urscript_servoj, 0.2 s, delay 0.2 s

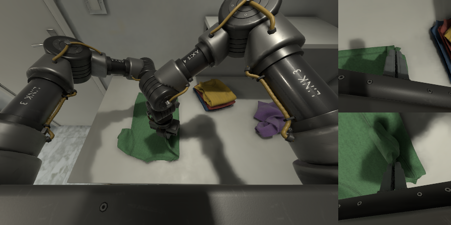R joints 108 -11 -115 114 -61 8 53, 359 9 65, 0 -8 -100, -35 -93 8, 4. L joints 92 8 -116 84 -35 -20 -35, 656 -18 45, 51 -35 -79, -35 -92 18, 2. Torso joints 668. Base. Head 0 54. Camera 122 0 573, 58 0 -81, 0 -100 0
servoj([1.8805, -0.1955, -2.0053, 1.9931, -1.0704, 0.1354, 0.9237]) # right
rq_move(246) # right
servoj([1.6084, 0.1363, -2.0304, 1.4628, -0.6126, -0.3575, -0.6050]) # left
rq_move(250) # left
set_torso([0.668])
set_base([0.000, 0.000, 0.0000])
set_head([-0.0004, 0.9507])

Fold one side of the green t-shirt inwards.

servoj([1.8076, -0.2817, -2.0515, 1.8819, -1.0745, 0.1105, 0.9030]) # right
rq_move(252) # right
servoj([1.5754, 0.1794, -2.0366, 1.4646, -0.5436, -0.3404, -0.6520]) # left
rq_move(255) # left
set_head([-0.0009, 0.9493])
